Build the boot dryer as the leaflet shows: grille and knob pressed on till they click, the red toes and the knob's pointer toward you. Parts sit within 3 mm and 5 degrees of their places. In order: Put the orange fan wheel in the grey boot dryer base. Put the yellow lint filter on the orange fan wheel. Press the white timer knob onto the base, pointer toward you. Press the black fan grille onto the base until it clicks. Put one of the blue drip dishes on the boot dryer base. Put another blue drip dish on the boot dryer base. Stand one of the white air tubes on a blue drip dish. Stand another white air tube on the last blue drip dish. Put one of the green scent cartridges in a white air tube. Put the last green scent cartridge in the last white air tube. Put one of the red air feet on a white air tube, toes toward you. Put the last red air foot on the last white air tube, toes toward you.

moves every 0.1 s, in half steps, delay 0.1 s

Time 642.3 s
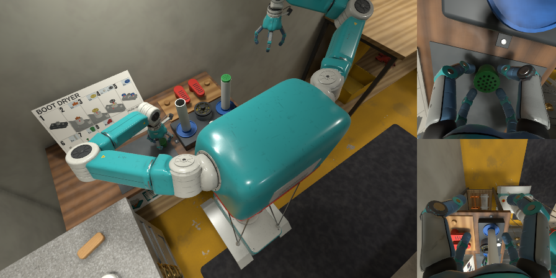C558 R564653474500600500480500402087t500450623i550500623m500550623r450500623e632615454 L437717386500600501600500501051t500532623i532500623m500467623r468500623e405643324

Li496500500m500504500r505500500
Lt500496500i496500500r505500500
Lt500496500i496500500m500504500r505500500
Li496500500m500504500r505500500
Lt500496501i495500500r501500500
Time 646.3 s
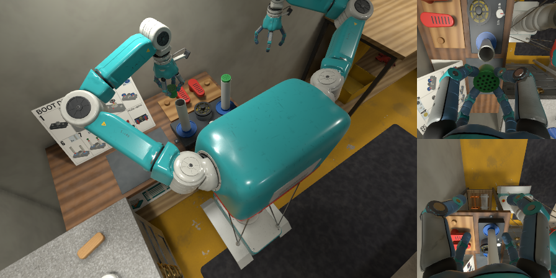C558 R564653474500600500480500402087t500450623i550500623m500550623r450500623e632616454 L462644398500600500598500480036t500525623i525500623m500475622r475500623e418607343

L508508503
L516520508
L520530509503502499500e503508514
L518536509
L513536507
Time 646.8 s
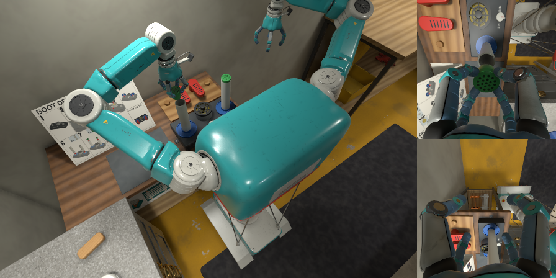C558 R564653474500600500480500402087t500450623i550500623m500550623r450500623e632615454 L464648400501600501598500479036t500525623i525500623m500475622r475500623e419608345

L506530502501498498500t500487494i480501491r520501491
L503520499i480501491r520501491
L501512498i480501491r520501491
Li480501491r520501491
Li480501491r520501491
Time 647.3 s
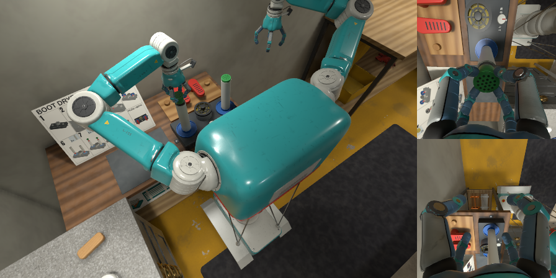C558 R564653474500600500480500402087t500450623i550500623m500550623r450500623e632615454 L466656401502600502598499480036t500525622i525500623m500475622r475500623e418612347

Li480501491r520501491
Li480501491r520501491
L503498499i480501491r520502491
L503502499i480502491r520502491
L503506497i480502491r520502491
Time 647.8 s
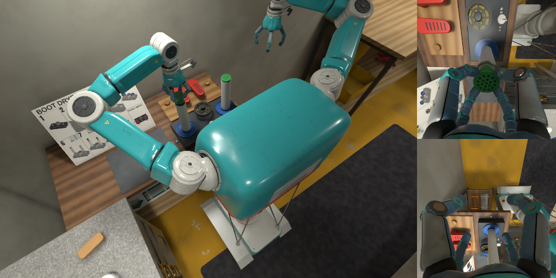C558 R564653474500600500480500402087t500450623i550500623m500550623r450500623e632615454 L466656401502600502598499480036t500525622i525500623m500475622r475500623e418612347

L503508497i480502491r520502491
L501506498i480502491r520502491
L501506498i480502491r520502491
L501508498i480502491r520502491
L501508498i480502491r520502491
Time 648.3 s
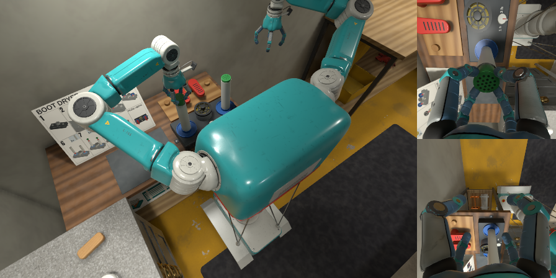C558 R564653474500600500480500402087t500450623i550500623m500550623r450500623e632615454 L466658401502600502598499480036t500525622i525500623m500475622r475500623e417613347

L503508499i480502491r520502491
L503506499i480502491r520502491
L501506498i480502491r520502491
L501506498i480502491r520502491
L501508498i480502491r520502491
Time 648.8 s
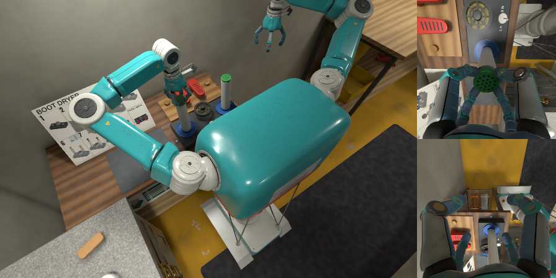C558 R564653474500600500480500402087t500450623i550500623m500550623r450500623e632615454 L466662401502600502598499480036t500525622i525500623m500475622r475500623e417615347

L501508496i480502491r520502491
L501506498i480502491r520502491
L501506498i480502491r520502491
L503506499i480502491r520502491
Li480502491r520502491
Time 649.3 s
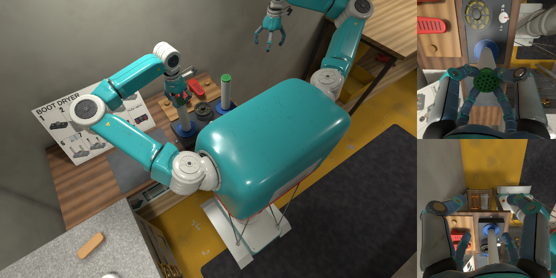C558 R564653474500600500480500402087t500450623i550500623m500550623r450500623e632615454 L466664401502600502598499480036t500525622i525500623m500475622r475500623e417616347

L501500498i480502491r520502491
Li480502491r520502491
Li480502492r520502492
Lt500490496i485502494m500513495r515502494
Lt500497499i495501499m500505499r505501499
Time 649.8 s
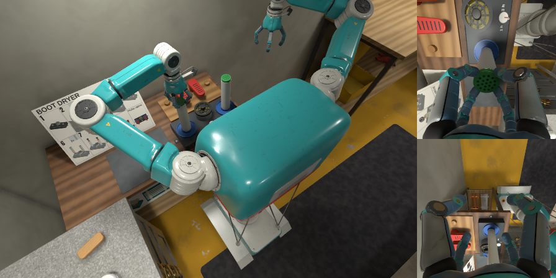C558 R564653474500600500480500402087t500450623i550500623m500550623r450500623e632615454 L466664401502600502598499480036t500525622i525500623m500475622r475500623e417617347

Lt500501500i501500500m500499500r499500500
Lt500502500i502500500m500498500r498500500
Lt500503500i503500500m500497500r497500500
Lt500504500i504500500m500496500r496500500
Lt500512500i512500500m500488500r486500500
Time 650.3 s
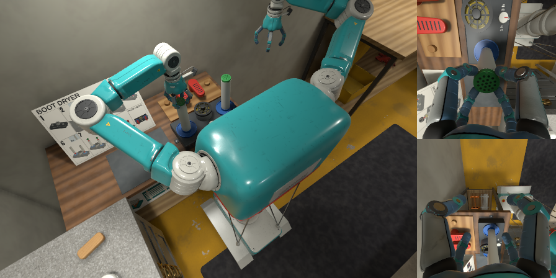C558 R564653474500600500480500402087t500450623i550500623m500550623r450500623e632615454 L466665401502600502598499480042t500528623i528500623m500472623r472500623e417617347

Lt500520501i520500500m500480501r480500500
Lt500519501i520500500m500480501r480500500
Lt500513500m500486500
hold
hold
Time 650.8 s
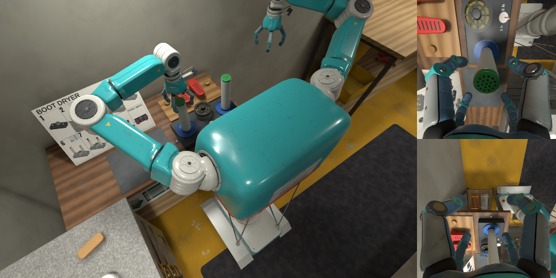C558 R564653474500600500480500402087t500450623i550500623m500550623r450500623e632615454 L466665401502600502598499480083t500549624i548500623m500452624r452500624e417617347

hold
Lm500499500
hold
hold
hold
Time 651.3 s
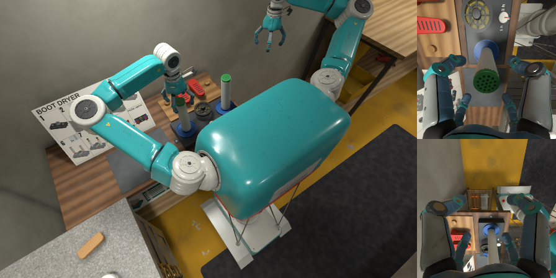C558 R564653474500600500480500402087t500450623i550500623m500550623r450500623e632615454 L466665401502600502598499480088t500551623i551500623m500450623r450500624e417617347

hold
L503492499
L503476499
L501458503
L496448524
